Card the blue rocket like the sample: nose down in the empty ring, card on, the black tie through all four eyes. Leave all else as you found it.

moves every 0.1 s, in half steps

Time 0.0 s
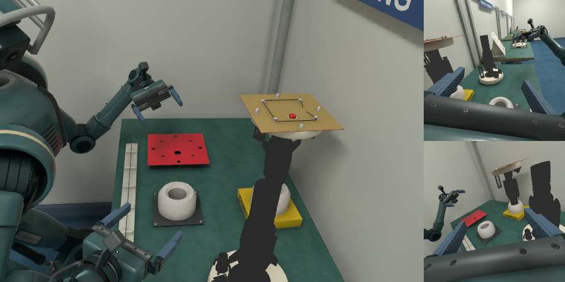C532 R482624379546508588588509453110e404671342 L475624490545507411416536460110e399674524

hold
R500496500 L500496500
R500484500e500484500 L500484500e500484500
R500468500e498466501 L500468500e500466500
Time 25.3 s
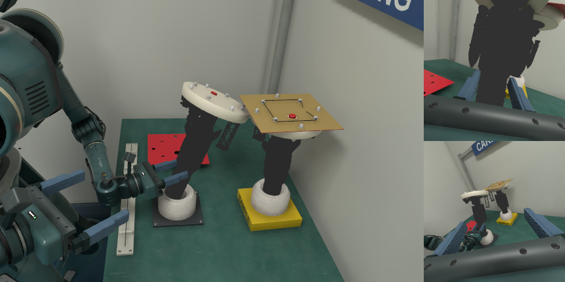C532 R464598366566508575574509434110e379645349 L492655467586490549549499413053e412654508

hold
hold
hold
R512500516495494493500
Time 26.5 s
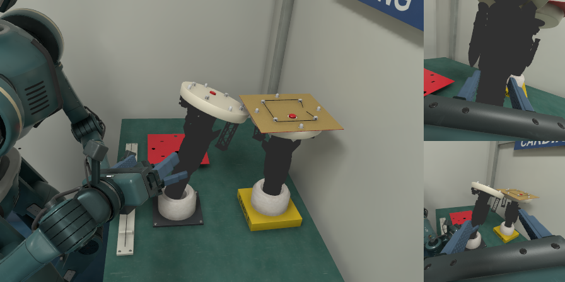C532 R482598395541509591584458466088e405644346 L492655467587492549549499413053e411654509

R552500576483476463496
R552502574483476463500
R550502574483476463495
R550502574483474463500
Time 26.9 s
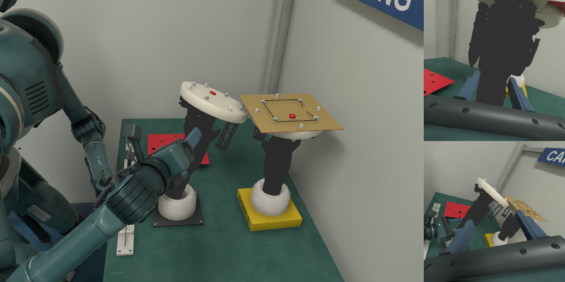C532 R493598412526512596573433488079e424640349 L492655467587492549549499413053e411654509

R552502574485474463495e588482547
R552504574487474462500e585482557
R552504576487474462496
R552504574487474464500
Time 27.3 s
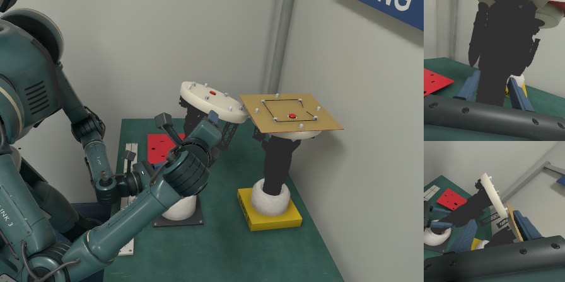C532 R505599429509517598551415510070e443636360 L492655467587492549549499413053e411654509

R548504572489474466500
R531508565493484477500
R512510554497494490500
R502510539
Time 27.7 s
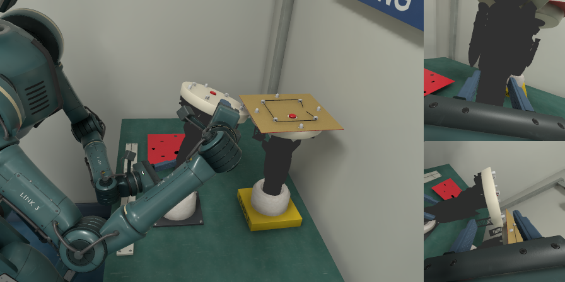C532 R511600444499522598533408521070e453631370 L492655467587492549549499413053e411654509

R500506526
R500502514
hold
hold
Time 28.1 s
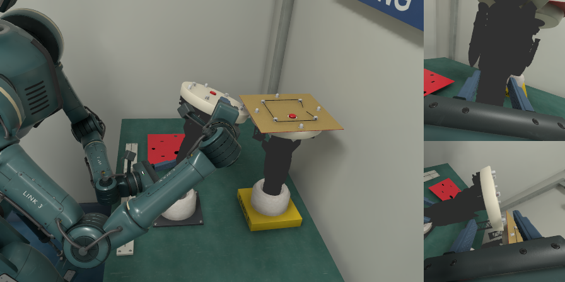C532 R511601448500522598533408520070e453631372 L492655467587492549549499413053e411654509

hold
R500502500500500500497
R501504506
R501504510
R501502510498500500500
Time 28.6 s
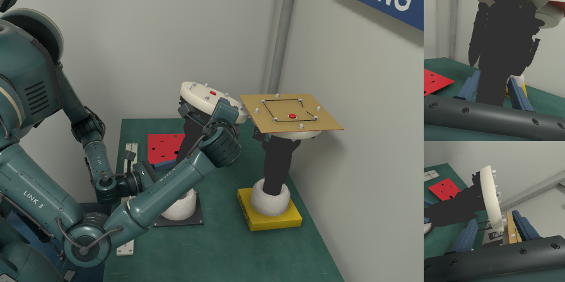C532 R511602449500522598533408520067e453631373 L492655467587492549549499413053e411654509

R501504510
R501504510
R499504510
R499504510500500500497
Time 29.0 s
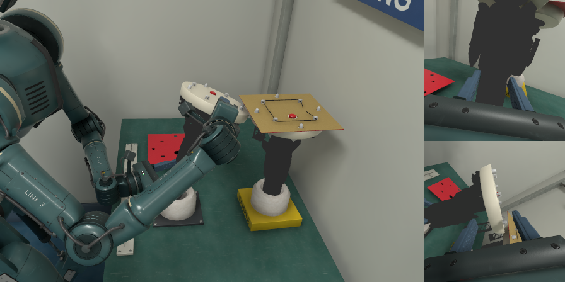C532 R511602451500523597533408521067e454631374 L492655467587492549549499413053e411654509

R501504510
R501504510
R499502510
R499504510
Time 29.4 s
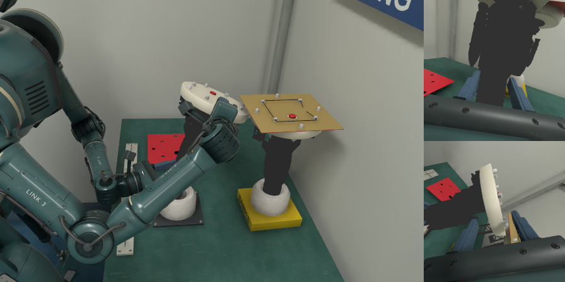C532 R511603454500523597533408521064e454632375 L492655467587492549549499413053e411654509

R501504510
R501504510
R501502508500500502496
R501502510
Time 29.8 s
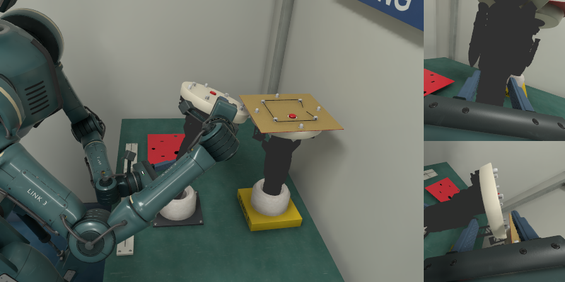C532 R511604456500523597534408521063e454632376 L492655467587492549549499413053e411654509

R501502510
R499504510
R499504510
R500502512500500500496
